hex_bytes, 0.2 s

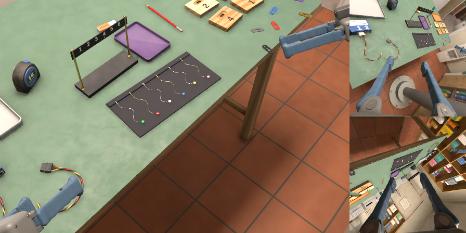R 278 601 659, -91 41 -4, -17 -48 -86, 73. L -202 573 254, 16 65 74, 88 -43 19, 83. Camera 748, 1 80 60, 100 -1 0

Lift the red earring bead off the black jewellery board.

80A7DC94A7606C693ABC284A7FF88F7F979663FA76
